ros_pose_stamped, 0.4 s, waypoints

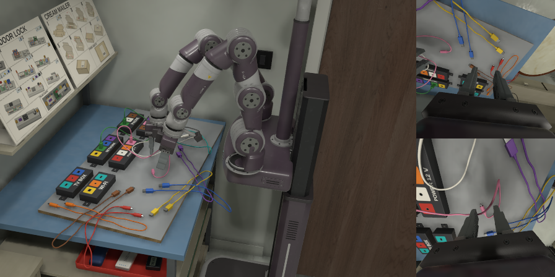R 416 37 101, -1 9 -100, -99 -15 0, 36. L 335 252 202, 26 2 -97, -9 100 -1, 36. Base. Camera -19 1512 1074, 14 -85 -51, -98 -19 6
right_pose: {position: {x: 0.4161, y: 0.0366, z: 0.1011}, orientation: {x: -0.758, y: 0.650, z: 0.034, w: 0.030}}
right_gripper: {position: 0.0357}
left_pose: {position: {x: 0.3353, y: 0.2523, z: 0.2019}, orientation: {x: -0.044, y: 0.991, z: 0.002, w: 0.130}}
left_gripper: {position: 0.0365}
base: {forward: 0.0000, left: 0.0000, turn_left: 0.000}

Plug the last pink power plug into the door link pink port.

right_pose: {position: {x: 0.4260, y: 0.0677, z: 0.0643}, orientation: {x: -0.818, y: 0.574, z: 0.029, w: 0.028}}
left_pose: {position: {x: 0.3308, y: 0.2632, z: 0.2028}, orientation: {x: -0.046, y: 0.991, z: 0.006, w: 0.123}}
base: {forward: 0.0001, left: 0.0000, turn_left: 0.000}
